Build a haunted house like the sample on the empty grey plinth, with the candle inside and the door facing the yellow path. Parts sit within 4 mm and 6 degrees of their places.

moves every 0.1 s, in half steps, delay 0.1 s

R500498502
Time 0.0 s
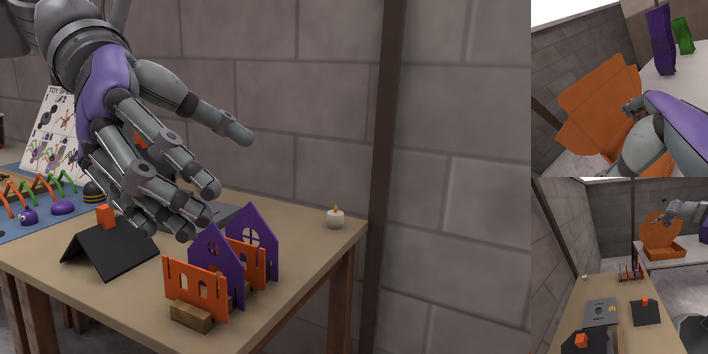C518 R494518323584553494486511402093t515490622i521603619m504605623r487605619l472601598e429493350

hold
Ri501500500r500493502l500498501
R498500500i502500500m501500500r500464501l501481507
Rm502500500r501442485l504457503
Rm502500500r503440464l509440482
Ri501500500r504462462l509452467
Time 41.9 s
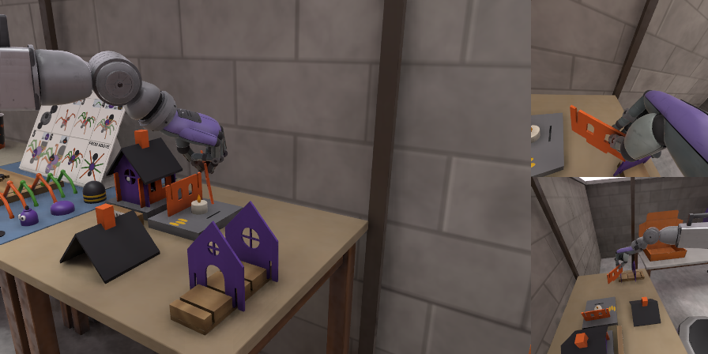C518 R472552439504593537596486523000t517542622i522556622m504555622r492531578l482532571e422510399

R478522577501540504500
R482526578499540506500
R486528577498540508500
R488532575496538507500
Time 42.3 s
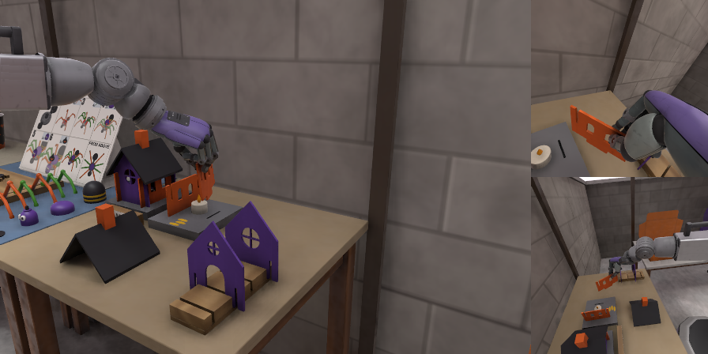C518 R468557455511593535599490497000t517542622i522556622m504555622r492531578l482532571e416513420

R491534572496538507500
R495538567494540509500
R499536555494540509500
R500534543494538509500
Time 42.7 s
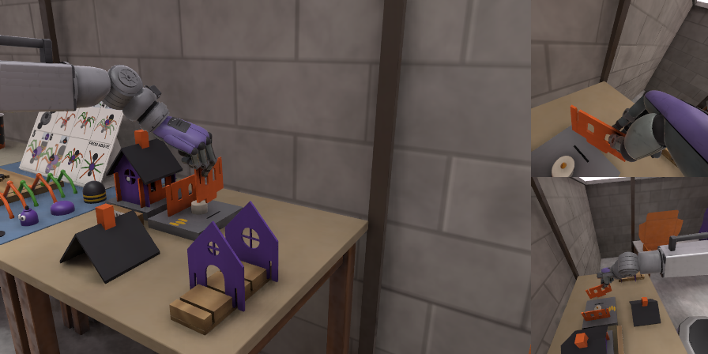C518 R467565469514595529595495470000t517542622i522556622m504555622r492531578l482532571e416518442

R499530529491534510500
R500522516491524510500
R500512508491516510500
R500504502
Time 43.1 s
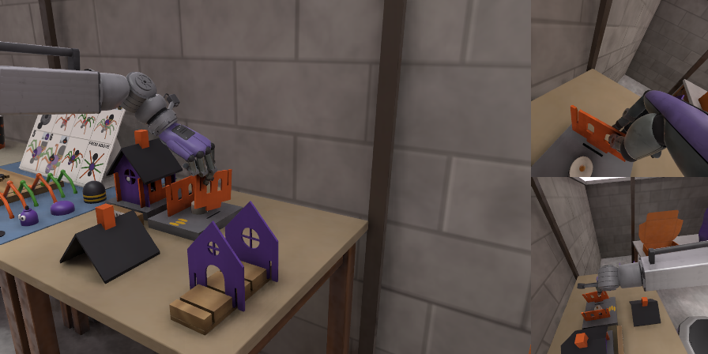C518 R467570474514597522588498452000t517542622i522556622m504555622r492531578l482532571e419520453

hold
hold
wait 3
R501498496
hold
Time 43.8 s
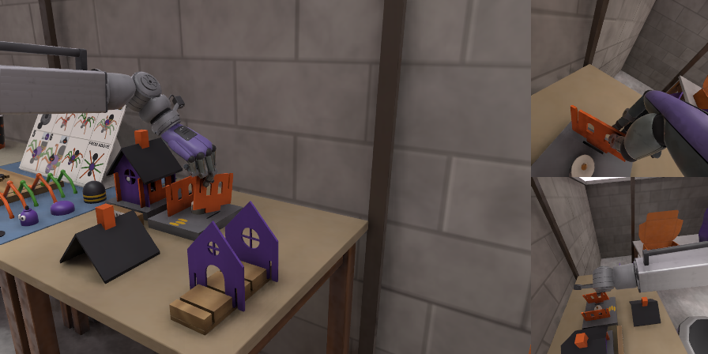C518 R467571474512597519586500450000t517542622i522556622m504555622r492531578l482532571e420520455

R501498496
hold
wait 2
R499498498502494499500
R498500500507484497500
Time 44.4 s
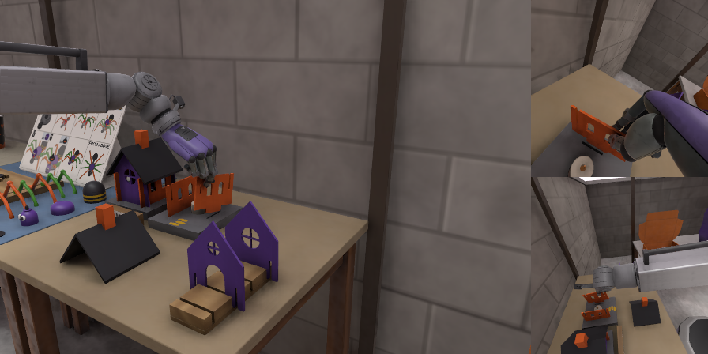C518 R467571474512597519587500450000t517542622i522556622m504555622r492531578l482532571e420520455

R499502498509482498500
R499506498
R500508498
R500508500
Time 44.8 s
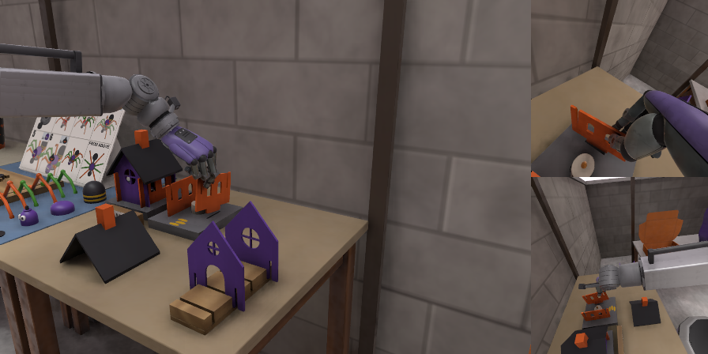C518 R467573474511596524591500458000t517542622i522556622m504555622r492531578l482532571e419522451

R500508498
R499506498
R500506498502500499500
R500504500
